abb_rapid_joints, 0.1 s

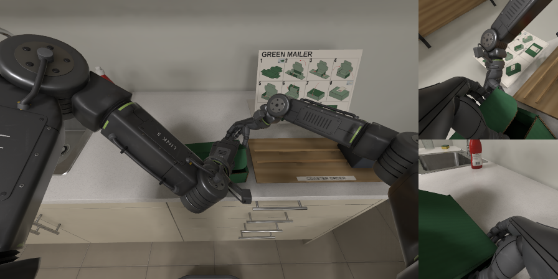R joints 76 40 -87 82 109 -55 10, 535 -91 977, -48 34 -81, 78 58 -23, 61, tips 14 3 105, 17 77 105, 3 76 105, -11 77 103, -23 78 91. L joints 107 9 -123 131 19 -81 128, 426 -66 1041, 41 -22 -89, -85 27 -45, 61, tips 15 -1 104, 18 -76 105, 3 -74 105, -11 -69 102, -23 -70 92. Torso joints 779. Base. Head 0 48. Camera 129 0 1449, 67 0 -74, 0 -100 0
T_ROB_R: MoveAbsJ [75.7,40.2,-86.8,81.8,109.4,-55.0,9.7], vmax, fine, tool0;
T_ROB_R: g_MoveTo 61.0;
T_ROB_R: Set_thumb [13.6,3.0,104.8];
T_ROB_R: Set_index [17.1,77.0,105.2];
T_ROB_R: Set_middle [3.4,76.1,105.0];
T_ROB_R: Set_ring [-10.6,76.7,102.5];
T_ROB_R: Set_little [-23.2,78.3,90.5];
T_ROB_L: MoveAbsJ [107.4,9.3,-122.7,131.2,19.0,-81.3,127.8], vmax, fine, tool0;
T_ROB_L: g_MoveTo 61.2;
T_ROB_L: Set_thumb [15.0,-1.1,104.5];
T_ROB_L: Set_index [17.7,-76.2,104.6];
T_ROB_L: Set_middle [2.9,-73.7,104.9];
T_ROB_L: Set_ring [-10.8,-69.0,101.9];
T_ROB_L: Set_little [-22.5,-69.9,91.8];
Set_torso [779.5];
Set_base [0.0,0.0,0.0];
Set_head [0.0,47.7];

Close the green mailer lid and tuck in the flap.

T_ROB_R: MoveAbsJ [74.8,40.2,-86.7,81.5,109.3,-54.0,8.5], vmax, fine, tool0;
T_ROB_R: g_MoveTo 45.9;
T_ROB_R: Set_thumb [2.5,16.3,103.7];
T_ROB_R: Set_index [18.2,75.8,105.2];
T_ROB_R: Set_middle [3.4,76.0,105.1];
T_ROB_R: Set_ring [-10.5,76.9,102.5];
T_ROB_R: Set_little [-23.1,78.5,90.8];
T_ROB_L: MoveAbsJ [106.9,10.0,-124.3,127.2,19.2,-76.2,126.5], vmax, fine, tool0;
T_ROB_L: g_MoveTo 49.4;
T_ROB_L: Set_thumb [12.0,-15.1,104.5];
T_ROB_L: Set_index [17.8,-68.1,105.7];
T_ROB_L: Set_middle [2.9,-71.7,105.0];
T_ROB_L: Set_ring [-10.8,-67.6,101.9];
T_ROB_L: Set_little [-22.7,-69.8,91.7];
Set_base [0.0,-0.1,0.0];
